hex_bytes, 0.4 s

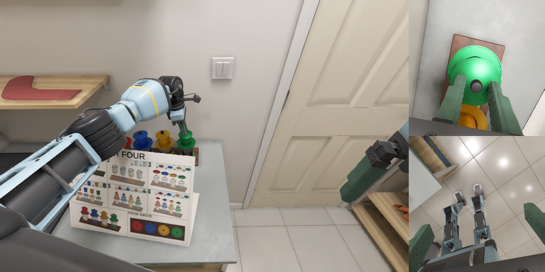R 255 206 102, 0 100 0, 92 0 -39, 110. L -87 451 573, 17 99 0, 2 0 -100, 28. Base. Head 15 40. Camera 620, 0 64 77, 100 0 0

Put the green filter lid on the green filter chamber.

800800800800800800000817800776800800800BEA800800800800800
